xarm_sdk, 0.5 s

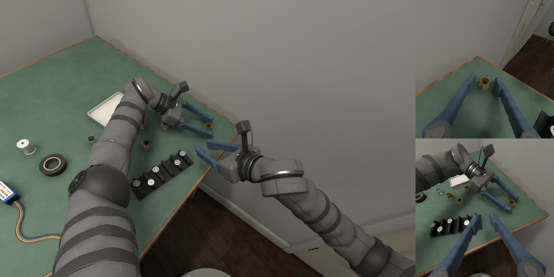R 517 175 95, 58 53 -62, 67 -74 0, 24. L 654 163 22, 1 -88 -47, -100 -1 0, 46. Camera 199 246 601, 57 -12 -81, 4 -98 17
right.set_servo_cartesian([516.6, 174.6, 95.4, 179.9, -51.8, 42.1])
right.set_gripper_position(164)
left.set_servo_cartesian([654.2, 162.6, 22.4, -179.9, -62.2, -89.6])
left.set_gripper_position(316)

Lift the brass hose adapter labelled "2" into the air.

right.set_servo_cartesian([516.5, 174.7, 95.4, 180.0, -51.8, 42.1])
left.set_servo_cartesian([654.2, 162.8, 22.3, -179.9, -62.1, -89.6])
left.set_gripper_position(125)
